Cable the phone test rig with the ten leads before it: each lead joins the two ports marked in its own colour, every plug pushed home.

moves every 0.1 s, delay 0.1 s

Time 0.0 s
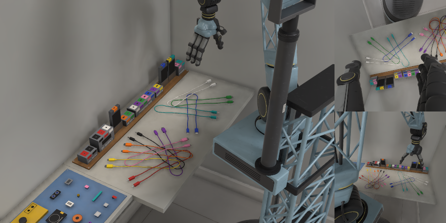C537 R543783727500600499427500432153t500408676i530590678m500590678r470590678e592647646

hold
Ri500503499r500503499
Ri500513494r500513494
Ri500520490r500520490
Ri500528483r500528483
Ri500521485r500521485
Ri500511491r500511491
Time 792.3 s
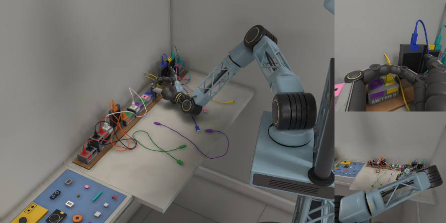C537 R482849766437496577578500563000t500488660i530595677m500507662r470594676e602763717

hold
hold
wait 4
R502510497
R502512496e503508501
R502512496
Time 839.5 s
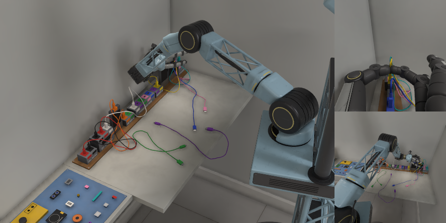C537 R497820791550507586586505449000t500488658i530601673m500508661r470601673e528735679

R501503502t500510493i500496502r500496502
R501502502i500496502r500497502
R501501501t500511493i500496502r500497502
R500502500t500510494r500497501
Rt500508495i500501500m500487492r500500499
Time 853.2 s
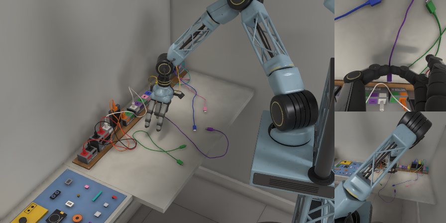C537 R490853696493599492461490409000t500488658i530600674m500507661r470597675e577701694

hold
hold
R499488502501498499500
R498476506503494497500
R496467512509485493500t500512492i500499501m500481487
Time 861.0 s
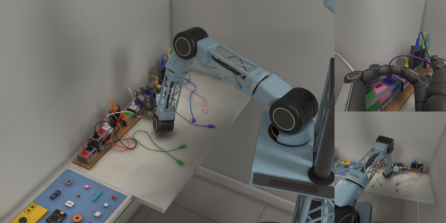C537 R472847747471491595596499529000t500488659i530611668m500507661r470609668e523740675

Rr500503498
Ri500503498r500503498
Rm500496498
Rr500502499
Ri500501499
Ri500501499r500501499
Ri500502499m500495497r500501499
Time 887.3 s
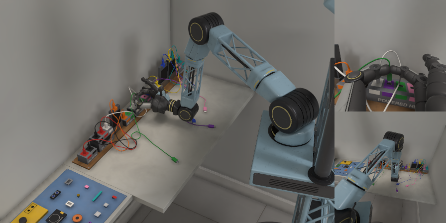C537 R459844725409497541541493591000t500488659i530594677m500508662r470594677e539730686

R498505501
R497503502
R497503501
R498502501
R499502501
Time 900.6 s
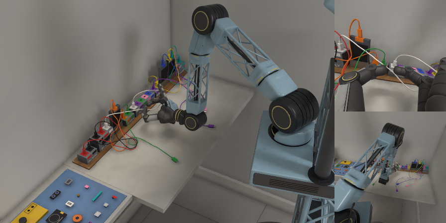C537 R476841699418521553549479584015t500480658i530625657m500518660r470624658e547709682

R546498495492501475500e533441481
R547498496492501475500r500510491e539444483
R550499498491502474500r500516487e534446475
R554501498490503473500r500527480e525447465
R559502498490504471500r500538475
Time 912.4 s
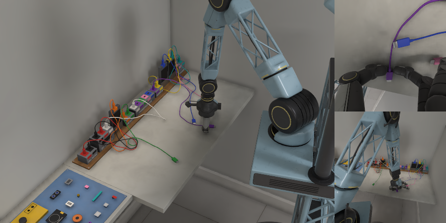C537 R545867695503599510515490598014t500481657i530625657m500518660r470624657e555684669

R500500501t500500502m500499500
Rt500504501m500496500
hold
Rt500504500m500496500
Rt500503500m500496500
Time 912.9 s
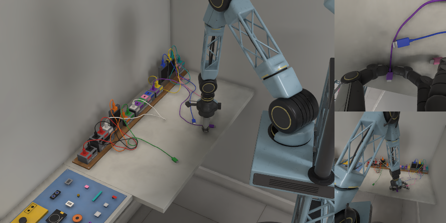C537 R545867695503599510515490598007t500484657i530625657m500514660r470624657e555684668

Rt500503501m500496501
Rt500503501m500496501
Rt500503500m500495500
Rt500504500
Rt500501500m500499499
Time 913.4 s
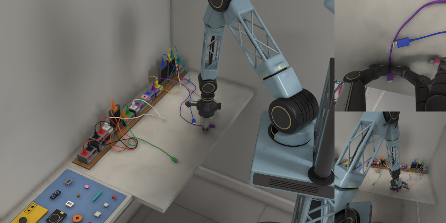C537 R545867695503599510515490598000t500488658i530625657m500509661r470624657e555684668

Rt500502499i500499501m500494497r500498502
Ri500497502r500496503
R500501500i500497503r500496504
Ri500497503m500494497r500496503
Rt500503498i500495504r500496503
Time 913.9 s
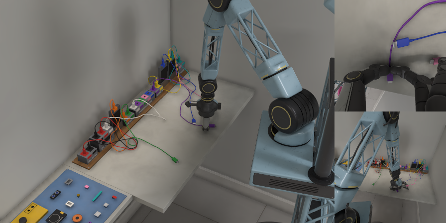C537 R545867695503599510515490598000t500488657i530622659m500508660r470620661e555684668

R500498500i500498502m500493496
R500495500t500504498i500499500m500492496r500497502
R501492500
R501490500t500505497i500502498m500491495r500498502
R501487500t500506497i500503498m500490494r500498502
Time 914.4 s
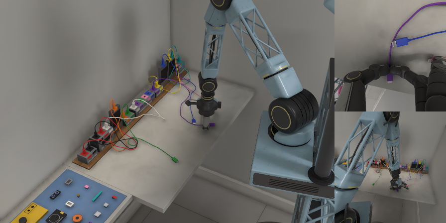C537 R545864695503599510515489598000t500488658i530615666m500508660r470616664e558681668

R500484500
R500481500t500507496m500488493r500497502e524485500
R501480499e526485499
R501480500t500508496i500499500m500487492e524486498
R501483500t500508495i500499501m500486491r500498501e520489498
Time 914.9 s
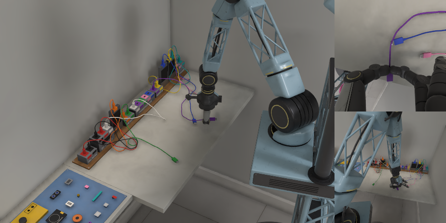C537 R545855695503599510515489598000t500488658i530618663m500508660r470612667e569674666

R500490500t500509495i500498502m500485491e512493500
Ri500496503m500484490r500498501e505498501
Rt500510494i500499501
Ri500499500m500483489r500499501
Rt500511493i500499500m500482488r500499501
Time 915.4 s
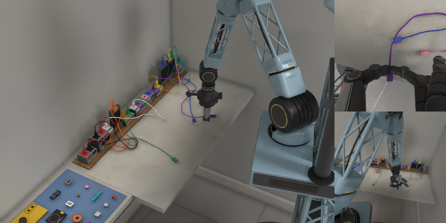C537 R545852695503599510515490598000t500488658i530615665m500508660r470610668e572672666

hold
Rt500512493i500494504m500481487r500498501
hold
Rt500512492i500494504m500479486r500498501
hold
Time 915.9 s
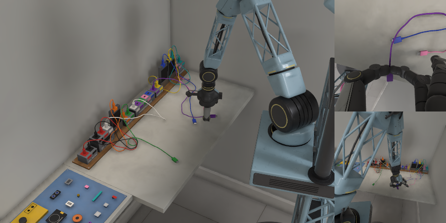C537 R545852695503599510515490598000t500489658i530609669m500508660r470608669e572672666

R499498499t500513491i500497502m500478485r500498501
R494491495
R488481492500500502500t500514491i500498501m500477484r500497502
R478469493500503507500t500515490i500498501m500476483
R471460499500506513500
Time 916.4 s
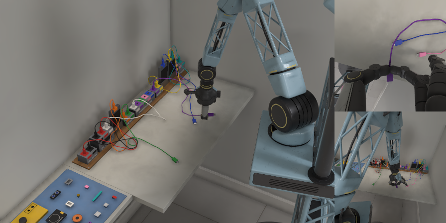C537 R540845692499599510517490598000t500489658i530605671m500508661r470605671e577667662

R467460508500510519500t500516490i500498501m500475482r500498501e537480488
R466466515501512524500t500516489m500474481r500498501e535486494
R465473522503513528500
R464478527506515531500t500517488i500498501m500473479r500498501e526502511
R465483530509515531500e517510519
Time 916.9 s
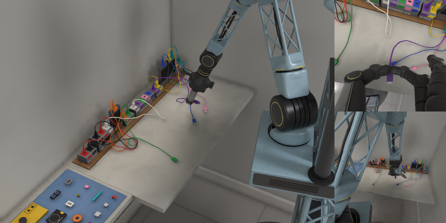C537 R520828701461590519540498592000t500489658i530603672m500508661r470602672e592661660

R467489530512514529500i500497501m500471478r500498501e510518529
R469494528513512527500t500518487i500497501r500498501e508528539
R472498527514511525500e500536544
R472501526515509523500t500519486i500499501m500470476r500498501e490543545
R471504525516508521500e479549545
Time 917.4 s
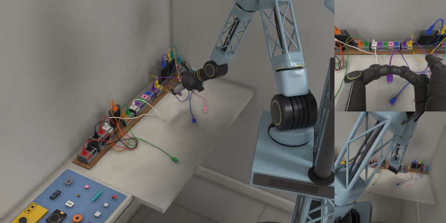C537 R504824716434559547558501581000t500489658i530599674m500508661r470600674e593675677

R470507525517508520500t500520486i500498501m500469475r500497501e464554539
R470510524518507520500e450557532
R468512522518505519500t500521485i500497501m500467474r500498501e440560523
R467515521518504517500e435561514
R466517521518504516500t500521484i500498501m500466472r500498501e431562505
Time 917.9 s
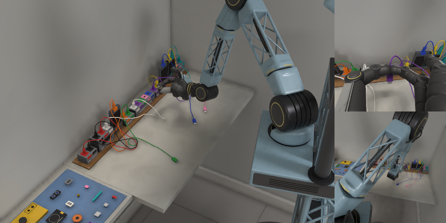C537 R487828729426519565566498575000t500489659i530596675m500508661r470597675e568702691

R464519519517503514500e434563499
R458522515515502512500e446564499
R455523512512502509500e461561501
R464518506507502506500e475543500
R477510500
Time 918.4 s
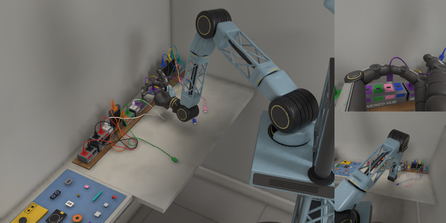C537 R467837736428490568569493572000t500489659i530595676m500508661r470596675e544730691

R490505498501500500500
hold
hold
hold
hold
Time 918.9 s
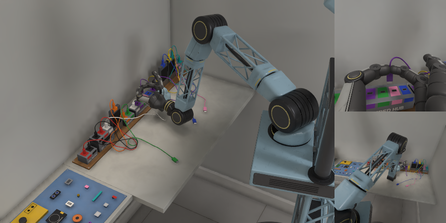C537 R464838736428489568569493572000t500489659i530595676m500508661r470596675e543732690

hold
hold
R498503496502497498500
R497506493503495496500
R497508491504494495500
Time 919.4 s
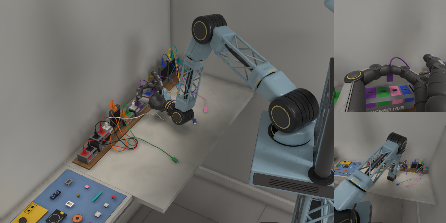C537 R464840734425490565566489574000t500489659i530595676m500508661r470596675e542733690

R497508491504494495500
R497508491505493494500
R497507491504494495500
R497506495502496497500
R497506499
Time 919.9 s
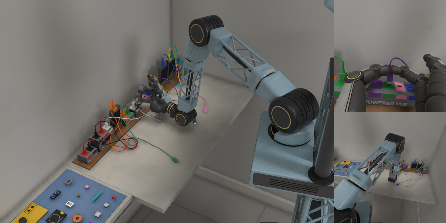C537 R462843730418492557557479579000t500489659i530595676m500508661r470596676e539733688

R498505503
R498504503
R498503503
R498503502
R499503501
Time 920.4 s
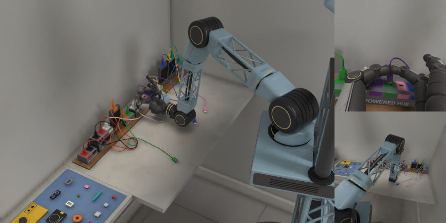C537 R461845731418493556557479580000t500489659i530595676m500508661r470596676e539735688

hold
hold
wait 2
R500502501
hold
hold
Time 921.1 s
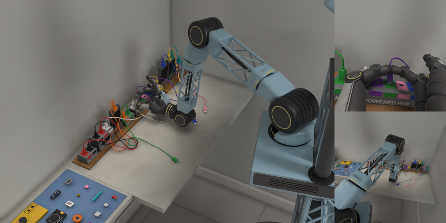C537 R461846731418493556556479580000t500489659i530595676m500508661r470596676e539736688

R505502503t500519486i500498501m500470476r500497501
R510501505501499500500t500516489i500496502m500474481r500495502
R509501506501494500500t500513491i500494503m500479485r500493503
R505502505500488500500t500510494i500494502m500484490r500494503
R503502504500485499500t500507495i500497501m500489493r500498501
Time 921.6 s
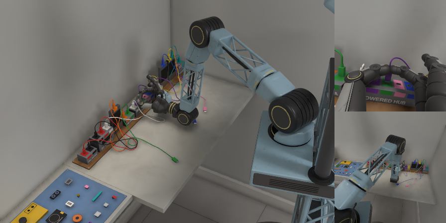C537 R463845732413492549550479584000t500488659i530590678m500507661r470589678e541736690

R503502504500484499500t500506496i500501499m500491494r500502499
R503502503501484500500t500505497i500505498m500493496r500504498
R503502503501484500500i500507497m500494496r500507497
R502502503500484499500t500504498i500509496m500494497r500509496
R501502503500485499500i500510495m500495497r500510496
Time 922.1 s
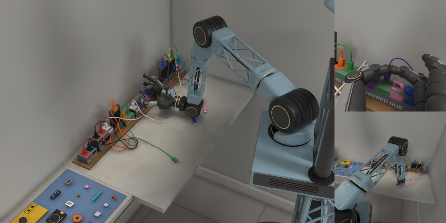C537 R463845733403492523524479595000t500488659i530595676m500507661r470595676e544737693

R501502502500490500500i500510495r500510495
Rt500504497i500510495r500509495
Ri500508496r500508495
Ri500507496m500496497r500507496
Rt500503498i500505497r500506497
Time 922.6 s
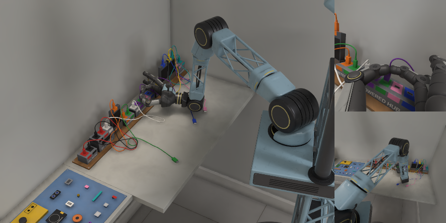C537 R464845733401492514516479597000t500488659i530608669m500507661r470608669e545739694

Ri500504497r500504497
Ri500503498m500496498r500502498
Rr500502498
Ri500502499
Ri500501499
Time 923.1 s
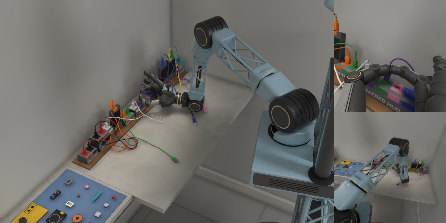C537 R463845733401492514516479597000t500488659i530614666m500507661r470613666e545739694

Rr500502499
Rt500505497i500501499m500493496r500503498
Ri500502499
Ri500502498r500502498
R501500501i500502499r500503498
R501498501
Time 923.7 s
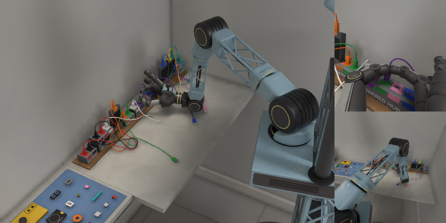C537 R463845733401492514516479597000t500488659i530616664m500507661r470614665e545738694

R501495501i500501499
R501491501i500502498
R501488500
R500489500i500500499
Rt500505496i500498502m500492495
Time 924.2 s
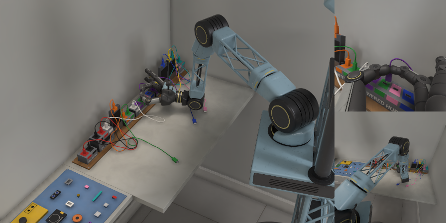C537 R464842733401492515516479597000t500488659i530619662m500507661r470617664e545735693

Rt500506496i500497502m500491495r500499500
Rm500490494r500499501
Rt500507496i500497502m500489494r500498501
hold
Rt500508495m500488493r500498501
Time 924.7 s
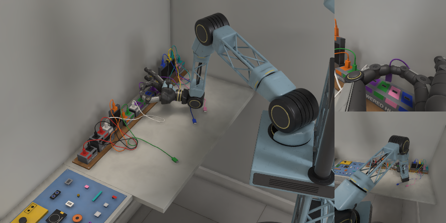C537 R464841733401492514516479597000t500488659i530615664m500507661r470615665e545734693

Ri500498501m500487492r500499501
hold
Rt500509494i500498501m500486491r500498501
hold
Rt500510493i500499501m500484490r500498501
R499499498499501500500
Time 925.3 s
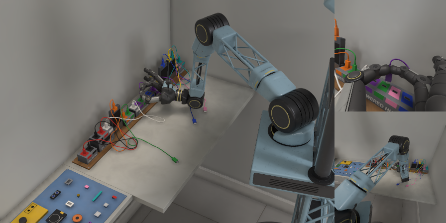C537 R464841733401492514516479597000t500488659i530612666m500507661r470612666e545734693

R495499493497506499500t500511493i500498502m500483489r500498502e493493493
R491499488495511499500
R488498485494513500500t500512492i500497502m500482488r500498502
R489498486493513500500
R489499486493512500500t500513492i500498501m500480487r500498501
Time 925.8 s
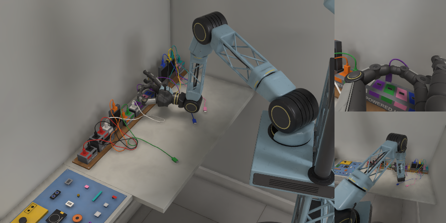C537 R460840729405494530530486594000t500489659i530610668m500507661r470610668e542730689

R490499487494511499500
R494499492t500514491i500498501m500479486r500498501
R498499498499502500500
Rt500514490i500498501m500478484r500498501
hold
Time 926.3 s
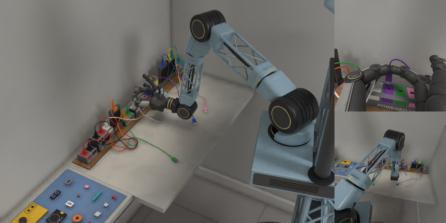C537 R457840725409498542542492591000t500489659i530607670m500507661r470608670e540727687

R500500499500500500500t500515489i500498501m500476483r500498501
hold
R500500500t500516489i500498502m500475482r500498501
hold
Rt500517488i500498501m500474480r500498502
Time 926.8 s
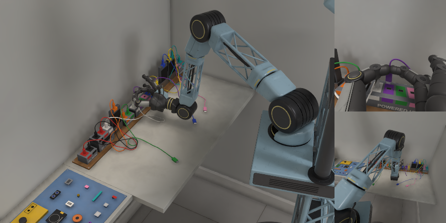C537 R457840725409498541542492591000t500489659i530605671m500507661r470605671e540727687

hold
R501500500500499500500t500518487i500498501m500473479r500497501
R502501500500496499500
R502502500500494497500i500498501m500471478r500498501
R502502500500493497500
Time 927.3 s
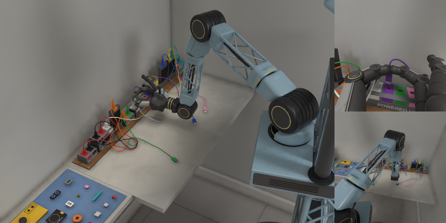C537 R458841725408498538538492592000t500489659i530603673m500507661r470601673e541727687

R503502500501492497500t500519486i500497501m500470477r500498501
R504503500501492497500
R502503500500493497500t500520485i500498501m500469475r500498501
R500503500
R498504501t500521484i500498501m500468474r500498501
